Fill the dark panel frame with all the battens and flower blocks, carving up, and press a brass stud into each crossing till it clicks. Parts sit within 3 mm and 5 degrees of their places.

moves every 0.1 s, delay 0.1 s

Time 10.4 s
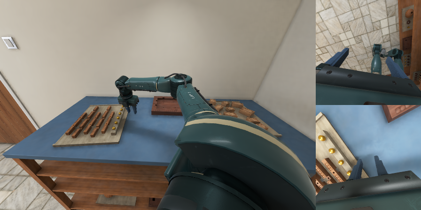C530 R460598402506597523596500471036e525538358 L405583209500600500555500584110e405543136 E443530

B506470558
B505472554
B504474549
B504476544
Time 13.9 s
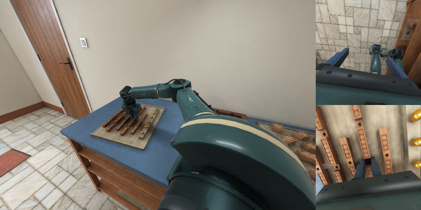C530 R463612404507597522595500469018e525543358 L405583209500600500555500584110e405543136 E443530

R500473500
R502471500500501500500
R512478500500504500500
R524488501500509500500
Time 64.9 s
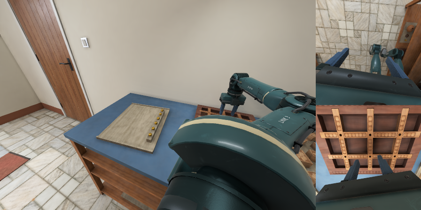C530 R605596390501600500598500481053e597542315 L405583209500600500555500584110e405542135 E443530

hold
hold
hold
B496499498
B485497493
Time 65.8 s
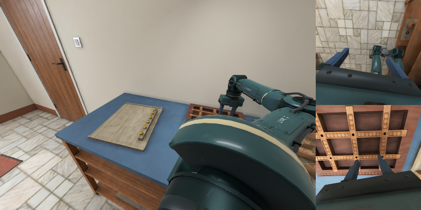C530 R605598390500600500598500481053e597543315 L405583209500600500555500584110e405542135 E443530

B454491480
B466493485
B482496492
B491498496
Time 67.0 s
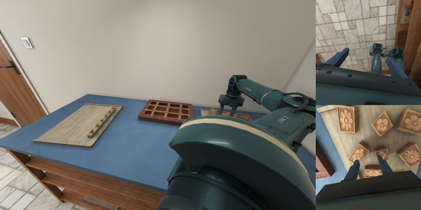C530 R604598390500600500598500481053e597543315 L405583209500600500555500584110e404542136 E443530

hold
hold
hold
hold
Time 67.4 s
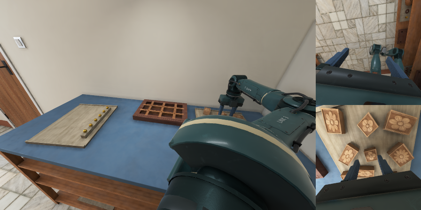C530 R605598390500600500598500481053e597543315 L405583209500600500555500584110e405542135 E443530

hold
hold
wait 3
R503505498500499500500
R507511496500498500500
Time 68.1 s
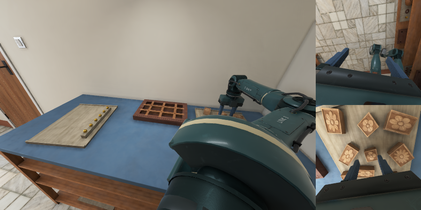C530 R605598390500600500598500481053e597543315 L405583209500600500555500584110e405542135 E443530

R506518496500498500500
R503522497
R501519499
R501513500
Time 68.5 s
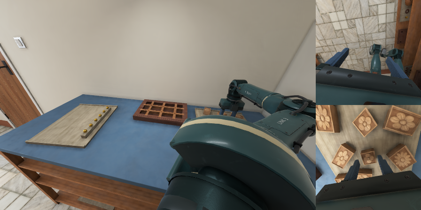C530 R607605389500600500599500484053e598544314 L405583209500600500555500584110e405542135 E443530

R500506500
hold
hold
R500500500500500500480
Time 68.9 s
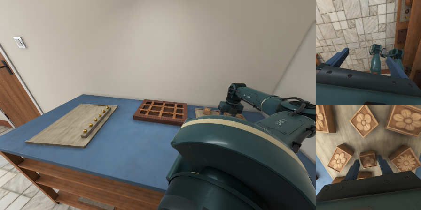C530 R607608389500600501599500484053e598545314 L405583209500600500555500584110e405542135 E443530

hold
hold
hold
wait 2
R500491500
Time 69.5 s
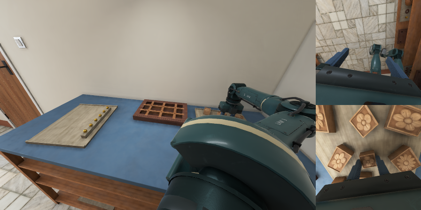C530 R607608389500600500599500484042e598545314 L405583209500600500555500584110e405542135 E443530

R500482500
R500474500e501494499
R498471500e500495500
R490475502e499492502
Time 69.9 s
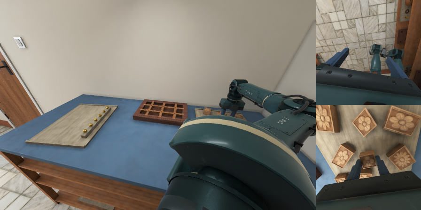C530 R607601389500600501599500484042e598543314 L405583209500600500555500584110e405542135 E443530

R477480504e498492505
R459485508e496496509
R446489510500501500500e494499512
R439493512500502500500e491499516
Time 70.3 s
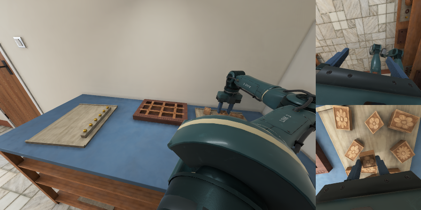C530 R597592391500600501599500484042e597540315 L405582209500600500555500584110e405542136 E443530

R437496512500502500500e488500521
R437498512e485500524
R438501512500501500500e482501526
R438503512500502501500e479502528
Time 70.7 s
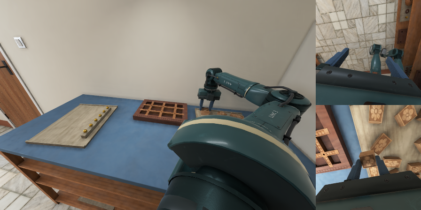C530 R570590396500600501598500481042e592541323 L405583209500600500555500584110e405542135 E443530

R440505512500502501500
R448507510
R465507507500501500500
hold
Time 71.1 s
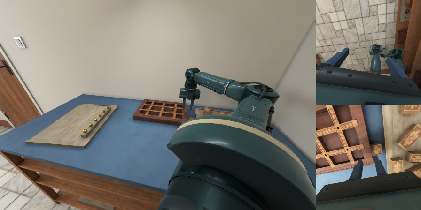C530 R545592401500600500598500479033e583541335 L405582209500600500555500584110e405542135 E443530

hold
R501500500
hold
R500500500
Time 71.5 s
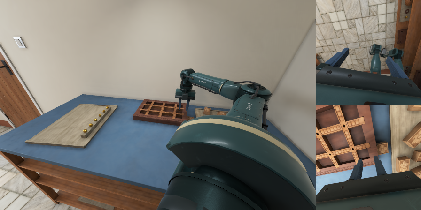C530 R542593402500600500598500478033e581541337 L405582209500600500555500584110e405542136 E443530

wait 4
R502500500500505500520
R503499499500510500500
R505498499500518500500
R507498499500525500500
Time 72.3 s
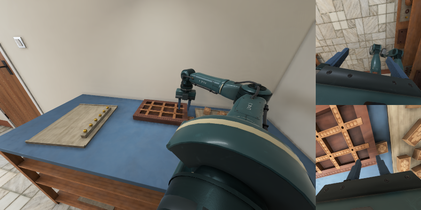C530 R542593402500600500596500471048e581541337 L405582209500600500555500584110e405542135 E443530

R510499498500529500500
R510499498500531500500
R510499498500531500500
R509500499500531500500e504501496
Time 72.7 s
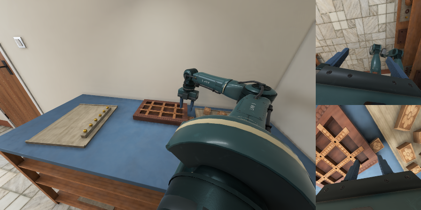C530 R546592401500600500576500436053e583540335 L405582209500600500555500584110e405542136 E443530

R510501498500532500500e505503495
R510501498500532500500
R509503498500531499500
R509504498500531500500
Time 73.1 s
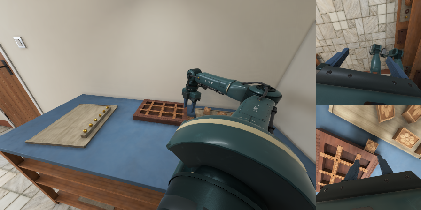C530 R550592400500600501539501408053e585540333 L405582209500600500555500584110e405542135 E443530

R509506498500530500500
R509509498499527500500
R507512499500522500500e502504499
R505514500500517500500e501503499
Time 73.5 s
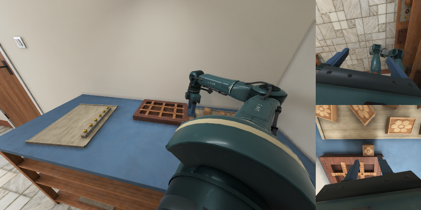C530 R554595400500600500496500400053e587539331 L405583209500600500555500584110e405542136 E443530

R503513500500510500500e501501499
R502511500500504500500
R500506500
hold
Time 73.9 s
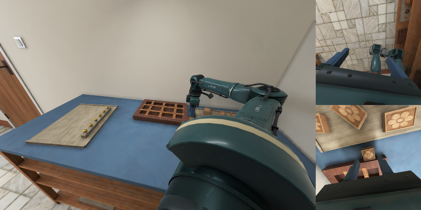C530 R556600399500600500479500402053e587541331 L405583209500600500555500584110e405542135 E443530

hold
hold
hold
R501506499
R501512499
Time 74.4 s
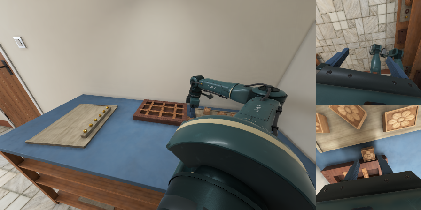C530 R555601399500600500479500402053e587541331 L405583209500600500555500584110e405542135 E443530

R501517499
R500519499
R500516500
R500511500
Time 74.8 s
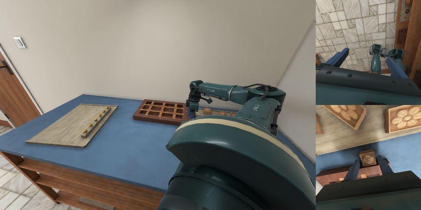C530 R556609399500600500479500402053e587541331 L405583209500600500555500584110e405542135 E443530

R499505500
hold
R500500500
R500500500500500500480
hold
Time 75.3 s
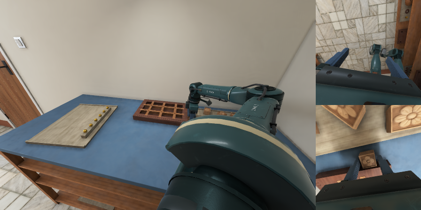C530 R556611399500600500479500402053e586541331 L405583209500600500555500584110e405542135 E443530

hold
hold
hold
hold
R501496500
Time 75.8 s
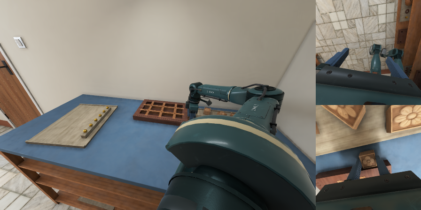C530 R556611399500600500479500402042e586541331 L405583209500600500555500584110e405542135 E443530

R502491500
R502485500
R501479500
R500473500e502502498
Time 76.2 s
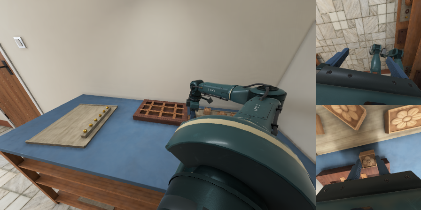C530 R556606399500600500479500402042e587540331 L405583209500600500555500584110e405542135 E443530

R499470500
R491471502
R481476503
R467486506
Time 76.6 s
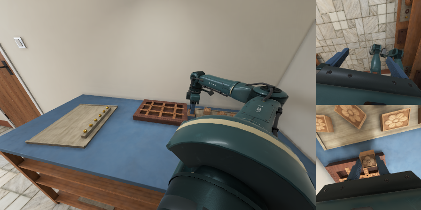C530 R554594400500600500479500402042e587540331 L405583209500600500555500584110e405542136 E443530

R459496508500501500500
R463506507
R474512505
R488513502
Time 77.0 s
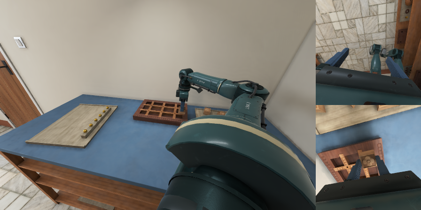C530 R539593402500600500478500402042e580541338 L405583209500600500555500584110e405542135 E443530

R496510501
R500507500
R500506500
R500505500
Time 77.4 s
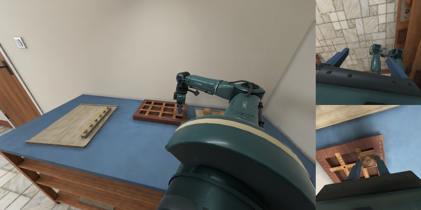C530 R537597403500600500478500402042e578541339 L405583209500600500555500584110e405542135 E443530

R500505500
hold
hold
hold
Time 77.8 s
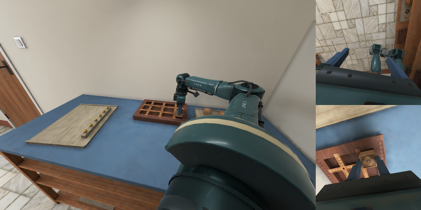C530 R537599403500600500478500402042e578541339 L405583209500600500555500584110e405542135 E443530

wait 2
R500504500
R500509500
R500512500
R500512500
R500512500
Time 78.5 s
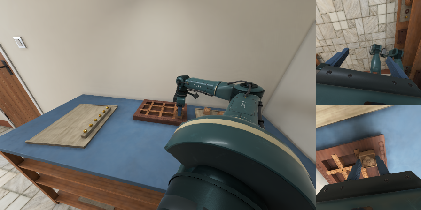C530 R537602403500600500478500402042e578541340 L405583209500600500555500584110e405542135 E443530

R500512500
R500508500
hold
hold
